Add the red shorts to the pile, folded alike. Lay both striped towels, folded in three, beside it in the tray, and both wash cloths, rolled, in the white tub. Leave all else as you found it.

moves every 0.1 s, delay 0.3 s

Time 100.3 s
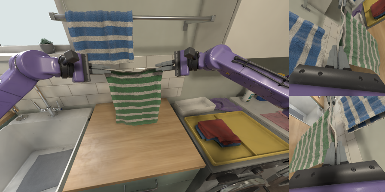C540 R518532365413527541494412546007e613545279 L467532359576527559505588453006e382564272 E494540

hold
hold
hold
hold
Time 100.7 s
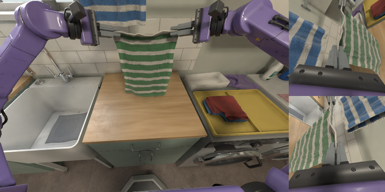C548 R526529366415527546497412546007e616542275 L475529363579527555502588453006e384561281 E497548

hold
hold
hold
hold
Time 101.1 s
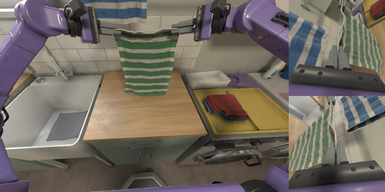C548 R526529366415527546497412546007e616542275 L475529363579527555502588453006e385561281 E497548

hold
hold
hold
hold
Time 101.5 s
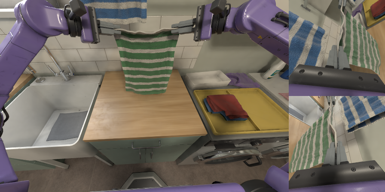C548 R526529366415527546497412546007e616542275 L475529363579527555502588453006e384561281 E497548

hold
hold
hold
hold
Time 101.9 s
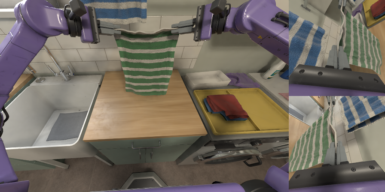C548 R526529366415527546497412546007e616542275 L475529363579527555502588453006e385561281 E497548

hold
hold
hold
hold
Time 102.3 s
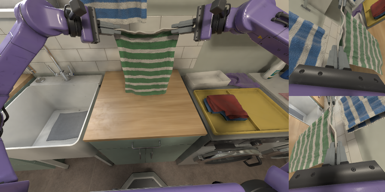C548 R526529366415527546497412546007e616542275 L475529363579527555502588453006e385561281 E497548

hold
hold
hold
hold
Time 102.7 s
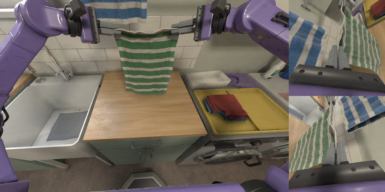C548 R526529366415527546497412546007e616542275 L475529363579527555502588453006e385561281 E497548

hold
hold
hold
hold
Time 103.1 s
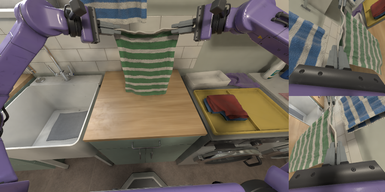C548 R526529366415527546497412546007e616542275 L475529363579527555502588453006e385561281 E497548

hold
hold
hold
hold
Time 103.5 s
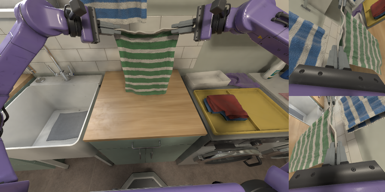C548 R526529366415527546497412546007e616542275 L475529363579527555502588453006e385561281 E497548

hold
hold
hold
hold
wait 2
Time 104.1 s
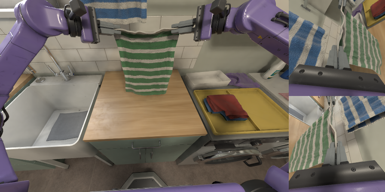C548 R526529366415527546497412546007e616542275 L475529363579527555502588453006e385561281 E497548

R500504506498500500500 L499505505499500500500
R500510511497500500500 L499510510498500500500
R500518510496500500500 L499518509496500500500
R500524504495500500500 L500524504495500500500
R500528490494500500500 L501528491494500500500
R501528478494500500500 L501529478494500500500
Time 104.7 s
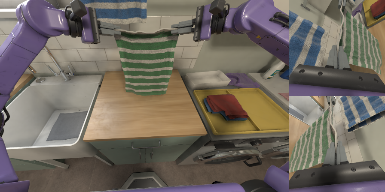C548 R526531368415528546497412548007e615542276 L474531365579528554502588452006e385561282 E497548

R501528471494500500500 L501528471494500500500
R502528470493500499500 L501528469493500500500
R501528471492500499500e514514484 L502528471492500499500
R502529473491500499500 L502528472491500499500
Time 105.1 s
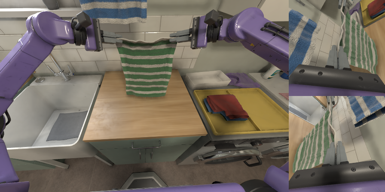C548 R526540365415531544497416554007e619545272 L475540362579531553503584446006e381565277 E497548

R501528472491500500500 L501528473491500500500
R502527472491500499500 L501527472491500500500
R501527471491500499500 L501527471491500500500
R501527471491500499500 L502527471491500500500
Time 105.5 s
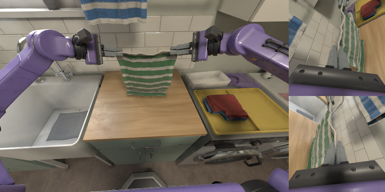C548 R527550354416535541497422562007e623549267 L475550351579535550504579438006e377567271 E497548

R501528472491499500500 L502527472491501500500
R502528472491499499500 L502528472491501500500
R502528473490499499500 L501529473489501499500
R501529473488500499500 L501529473488500499500
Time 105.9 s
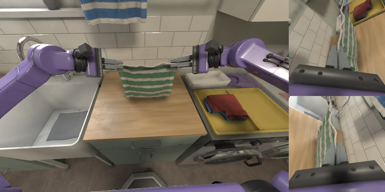C548 R527559345416540537497428570007e627554262 L476559342579540546504572431006e373569266 E497548

R501529473487500499500 L501529473486500499500
R501529473485500499500 L501530473485500500500
R501530473485500499500 L502530473484500500500
R501530474484500499500 L502530473484500500500
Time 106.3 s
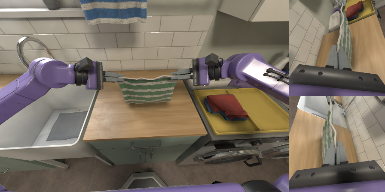C548 R528568337416544532496436577007e629559258 L476568334580544541505564423006e370571260 E497548

R501531474484500499500 L501530474484500499500
R502531474484499499500 L501530474484501499500
R501531474484499499500 L501531474484501499500
R501530475484500499500 L501530475484500499500
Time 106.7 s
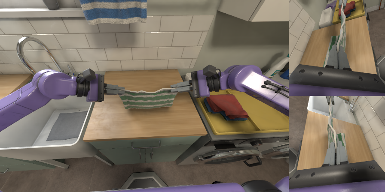C548 R528579327417550523496452588007e631564254 L477579324580551532505548412006e369572256 E497548

R501526479486500499500 L501526478487500500500
R501520483489500499500 L501521483489500500500
R501512490 L500513489
hold
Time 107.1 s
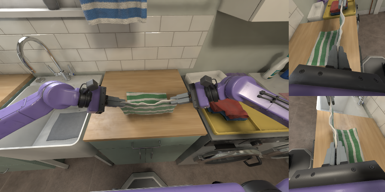C548 R528589319417554514495469595007e632569251 L477589316581554523506531405006e367573252 E497548

R500503498
L500500500
hold
hold
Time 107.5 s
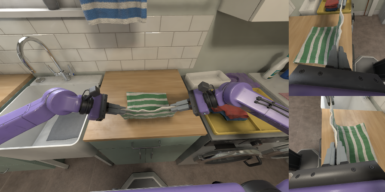C548 R529592316417555511495474596007e632571250 L477592313581556520505526404006e367573251 E497548

hold
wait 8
R500493502502500500500 L500494502502500500500
R500486505504500500500 L500486505505500500500
R500476510508500501500e500495502 L500476509508500500500e502500505
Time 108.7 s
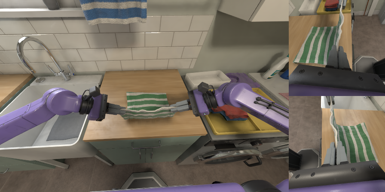C548 R529592316418556511495474596007e632571250 L477592313581556520505526404006e367573251 E497548

R499469512511500501500e499491504 L500469512511500501500
R499464514513500501500 L499465515513500501500
R499463515514500501500 L499463515513500501500
R499463515514500501500 L499463515514500500500
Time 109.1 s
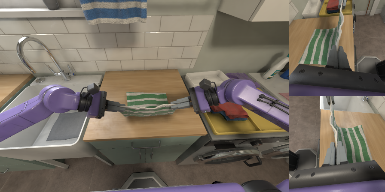C548 R529586319417554515495467594007e632569251 L477586315581554524505533406006e367573252 E497548

R499463515514500501500 L499462515514500500500
R500462515513500501500 L499462515514500500500
R499462515513500501500 L500462515513500500500
R499462515511500501500 L499463515511500500500
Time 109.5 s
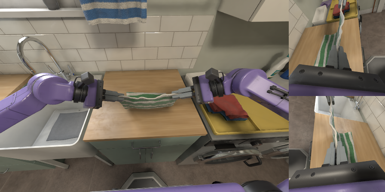C548 R528574324417550523495452588007e631565253 L477574320580551532505548412006e368571255 E497548

R499463514509500501500 L500463515509500500500
R500463514507500500500 L499463515507500500500
R500463514506500500500 L499463514506500500500e509493518
R499463514506500500500 L499463514506500500500
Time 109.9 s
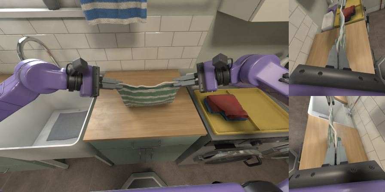C548 R528560329416546530496440580007e630560255 L477560326580546538504560420006e370568259 E497548

R499464514506500501500e493484510 L499464514506500500500
R499469512505500501500 L500469512505500500500
R499476510504500501500 L500475510504500500500
R500485506 L500484506
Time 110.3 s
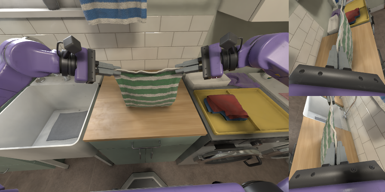C548 R528549333416544532495436577007e628553258 L476549330580544541504564423006e373565265 E497548

hold
R500497501 L499497501501499500500
L500500500
hold
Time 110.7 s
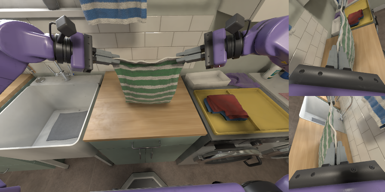C548 R528543336416543533496433574007e626550260 L476543333580543542504567425006e374563268 E497548

hold
hold
hold
hold
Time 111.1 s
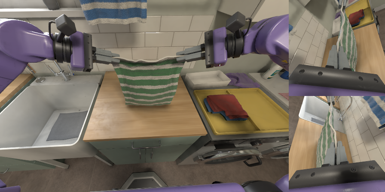C548 R528543336416543534496433574007e626550260 L476543333580543543504567426006e374563267 E497548

hold
hold
hold
hold
hold
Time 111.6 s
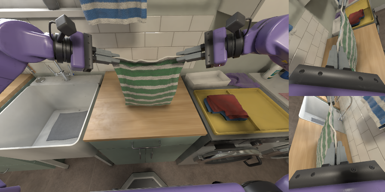C548 R528543336416543534496433574007e626550260 L476543333580543543504567426006e374563267 E497548

hold
R500503506 L500503506499500500500
R500507513499500500500 L500507513498500500500
R500514522497500500500 L500514522497500500500
R500519526496501499500 L500519526496500500500
R501523523495501500500 L500523523495500500500
R501525516495500500500 L501525516495500500500
R501528506493500500500 L501527506494500500500
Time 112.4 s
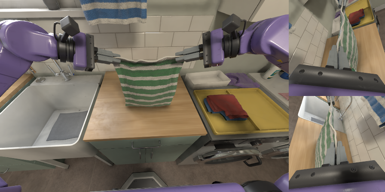C548 R528545341416543533496435575007e625549263 L476545338580544542504565424006e376564270 E497548

R501530498492500499500 L501530498492500499500
R501532492491500499500 L501533492491500499500
R501534489490500499500 L501534488490500499500
R502534486490500499500 L502534486490500500500
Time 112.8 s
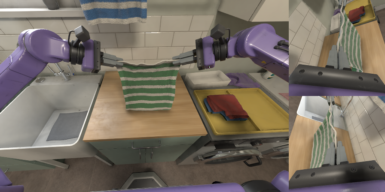C548 R528555345416546529496441581007e624549265 L477555342580546538504559419006e376567271 E497548

R502534485490500499500 L502533485490500500500
R502532484490500499500 L502532484490500500500
R502531483490500499500 L502531483490500500500
R502530482489500500500 L501531482489500500500
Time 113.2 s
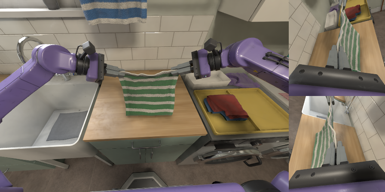C548 R528565342417550525495449586007e626552263 L477565339580549534505551414006e374570268 E497548

R501529481489500500500e506516494 L501530481489500500500
R501529479489500500500 L501529479489500499500
R501528478489500499500 L501528478489500499500
R502527476489500499500 L501528476488501499500
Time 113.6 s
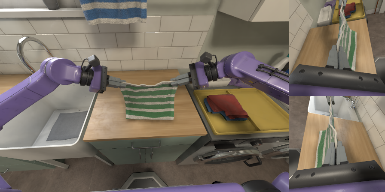C548 R529576337417552519495459591007e628556261 L478576333580553528505540409006e373572265 E497548

R501527475489500499500 L501526475489501500500
R501526474489500499500 L501526474489500500500
R501525474489499499500 L501524473489500500500
R501521476490499499500 L501521476490500500500
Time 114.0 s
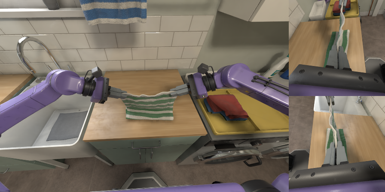C548 R529585329417555512495471596007e630562258 L478585326581555521505528404006e371574261 E497548

R501516481492500499500 L500516481492500500500
R500510488 L500510488
R500505494
hold
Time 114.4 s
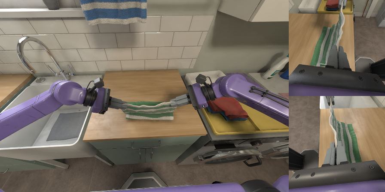C548 R530593320418557505495484599007e631566255 L478593317581557514506516401006e369575257 E497548

hold
hold
hold
hold
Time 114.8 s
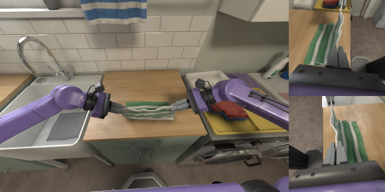C548 R530595319418557504495486599007e631567254 L478595315581557513506514401006e369575257 E497548

hold
hold
hold
hold
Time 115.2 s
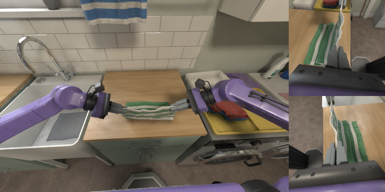C548 R530595319418557504495486599007e631567254 L478595316581557513506514401006e369575257 E497548

R500494498 L500494497
R500486495501500501500 L500486495501500500500
R501476491503500501500 L501476491503500500500
R501469488504500501500 L501469488504500500500
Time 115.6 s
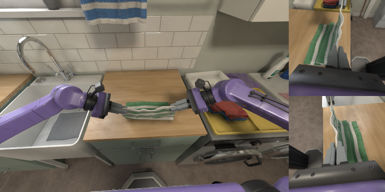C548 R530594318418557504495486599007e631567254 L478594315581557513506514401006e369575256 E497548

R501465486505500500500 L501465486505500500500e497493496
R500463485504500500500 L501463486504500500500e498494496
R500463486504499500500 L501463486504501500500
R500463486504499500500 L501463486504501500500
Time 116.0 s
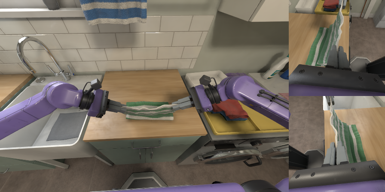C548 R530584315418556507495481598007e632569252 L479584312581557516506519402006e368572255 E497548

R501464485505499500500 L501463485505501500500
R501464485505500500500 L501463485505500500500
R501463485505500501500 L501463485504500500500
R500463485504500501500 L501463485504500500500
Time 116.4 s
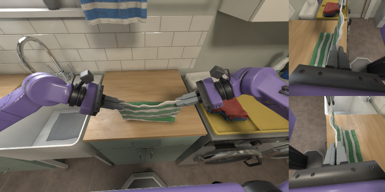C548 R530572310418556509495476597007e632569250 L479572307581556518505524403006e368570254 E497548

R500463485503500501500 L501463485
R500464485503500500500 L501464485503500500500
R501464484 L501464485503500500500
R501464484503500500500 L501464484503500500500
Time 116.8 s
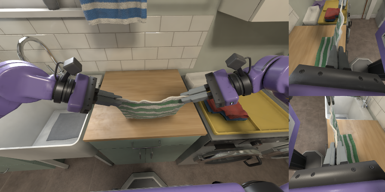C548 R530561306417555512495472596007e632568249 L479561302581556520505528404006e368566255 E497548

R501464483 L501463484503500500500e503484503
R500463484503499501500 L501463484
R500463484e498487504 L501463484503501500500
R500465484502499500500e498488505 L501465484
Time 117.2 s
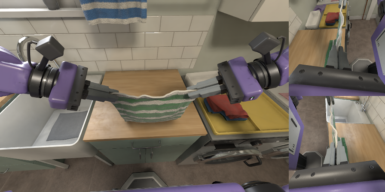C548 R531549301418555514495469595007e632564249 L479549297580555522505531405006e369562256 E497548

R501470486502500500500 L501469486503500500500e504484501
R501476489 L501476489e503486499
R500485493 L500485493e501490497
R500492496
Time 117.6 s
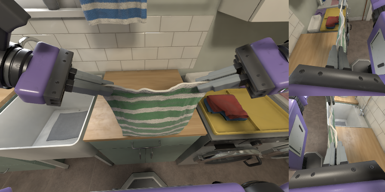C548 R531537296417554515495467594007e631560251 L480537292580555523505533406006e371556258 E497548

hold
hold
hold
hold
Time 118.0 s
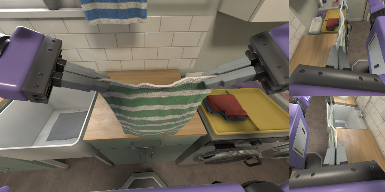C548 R531534294417554515495466594007e631558251 L480534291580554524505534406006e372554257 E497548

hold
hold
hold
hold
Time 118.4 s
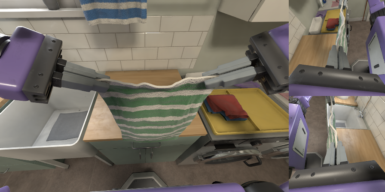C548 R531534294417554515495466594007e631558251 L480534291580554524505534406006e371554257 E497548

hold
hold
hold
hold
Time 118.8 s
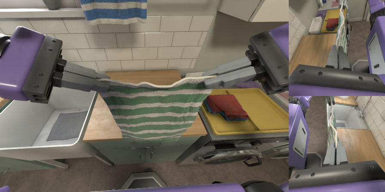C548 R531534294417554515495466594007e631558251 L480534291580554524505534406006e371554257 E497548

hold
hold
hold
hold
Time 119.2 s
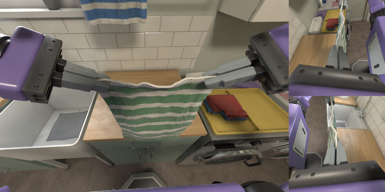C548 R531534294417554515495466594007e631558251 L480534291580554524505534406006e371554257 E497548

hold
hold
hold
hold
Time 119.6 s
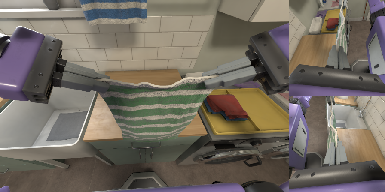C548 R531534294417554515495466594007e631558251 L480534291580554524505534406006e371554257 E497548

hold
hold
hold
hold
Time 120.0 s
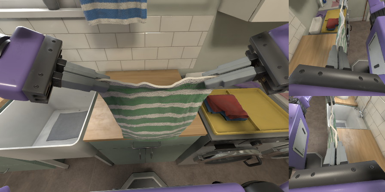C548 R531534294417554515495466594007e631558251 L480534291580554524505534406006e371554257 E497548

hold
hold
hold
hold
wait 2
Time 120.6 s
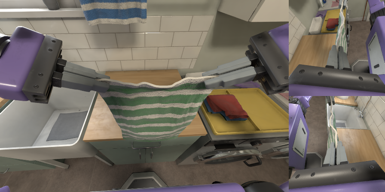C548 R531534294417554515495466594007e631558251 L480534291580554524505534406006e371554257 E497548

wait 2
R500506500 L500506500
R500513501 L500513500499500499500
R500522501499500500500 L500522501
R500527502498500500500 L500527502498500500500
R500528503 L500528503498500500500
R500525505497500500500 L500525504497500500500
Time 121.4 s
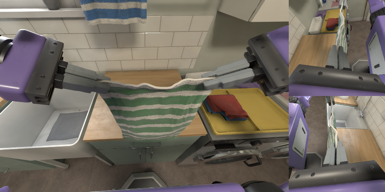C548 R531537294417554515495466594007e631560250 L480537291581554524506534406006e370556256 E497548

R500520508497500499500 L499520508496500500500
R499515513495500499500 L499515513495500500500
R499511522495500499500 L498510521495500500500
R498508530494500500500 L498508530494500500500
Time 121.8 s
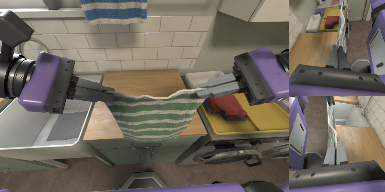C548 R531546295417554513495469595007e632565249 L480546292581555522505531405006e369559253 E497548

R498506539494500500500 L498507539494500500500
R498505545494500500500 L498506545494500500500
R498505550494500500500 L498505550495500500500
R497504553495501500500e487478529 L497504553495500500500
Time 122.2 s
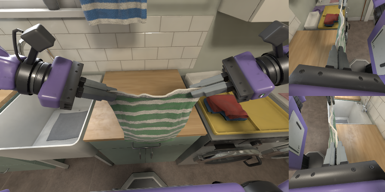C548 R531549302417556510495474597007e631561252 L479548299581556519505525403006e370560257 E497548

R497504555495501500500e484479532 L497504555495499499500
R497504556495501499500 L497505556494499499500
R497505555495500500500 L497506554494499499500
R497506552495500500500 L497507552494499500500
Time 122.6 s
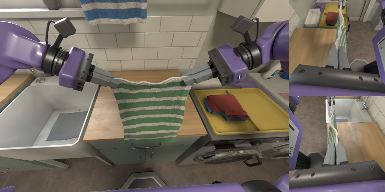C548 R530550321418556506494482598007e627553261 L478550318581557514505518402006e374559266 E497548

R498508547495501500500 L497508547495499500500
R498509542496501500500 L498510542496500500500
R499513537497501500500 L498513536
R498518533e486501522 L499518533
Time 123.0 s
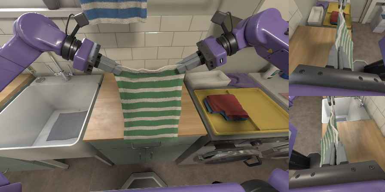C548 R529552338418557502494489599007e620547272 L477552335581557511505511401006e381559275 E497548

R499524531e489506520 L498524531
R499528530 L498529530
R499532529 L499533528
R499535527 L498535527
